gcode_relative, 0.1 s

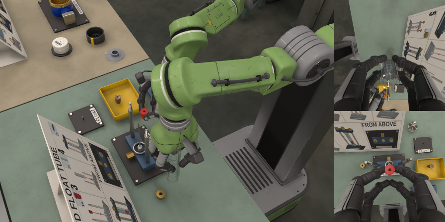R 557 2 194, 38 -2 -92, -5 -100 0, 15, tips 18 -14 146, 18 17 146, -18 6 146, -18 -6 146. L 597 191 263, -1 0 -100, 100 0 -1, 10, tips 18 13 146, 18 -13 146, -18 -12 146, -18 11 146. Base. Camera 819 531 962, -31 -53 -79, -88 48 2

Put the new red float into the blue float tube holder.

T1 G91 G1 X4.9 Y0.7 Z0.1 A0.0 B0.0 C0.0 S0.4
T2 G91 G1 X-0.4 Y0.0 Z0.2 A0.0 B0.0 C0.0 S0.0
